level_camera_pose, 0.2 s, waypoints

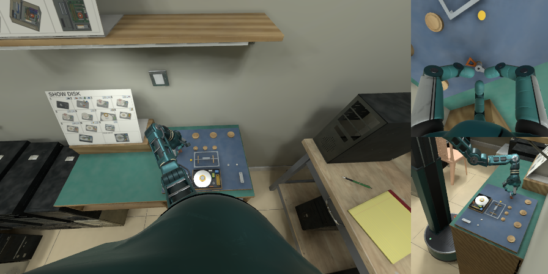R -171 752 446, 0 100 0, -81 0 -59, 22, tips 0 -19 137, 16 9 136, -17 10 136. Base. Head 7 54. Camera 1673, 0 81 59, 100 0 0
R457688362500600500419500441022t500500500i500500500m500500500 B500500500 E500500

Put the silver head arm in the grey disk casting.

R457691362500600500419500442022
